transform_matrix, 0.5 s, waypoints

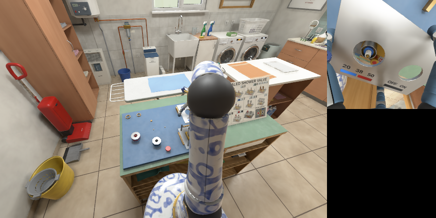R 470 -166 179, 0 0 -100, 0 -100 0, 142, tips 0 -84 144, 79 42 141, -78 42 142. Base. Camera 20 130 685, 71 -18 -68, -25 -97 0
matrix: 1.000 0.003 0.001 0.470 0.003 -1.000 0.002 -0.166 0.001 -0.002 -1.000 0.179; gripper: 0.142; thumb: 0.000 -0.084 0.144; index: 0.079 0.042 0.141; middle: -0.078 0.042 0.142
base: 0.000 0.000 0.000

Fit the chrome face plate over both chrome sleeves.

matrix: 1.000 0.001 -0.009 0.415 0.001 -1.000 0.001 -0.173 -0.009 -0.001 -1.000 0.127; thumb: 0.000 -0.079 0.145; index: 0.059 0.038 0.148; middle: -0.058 0.036 0.149
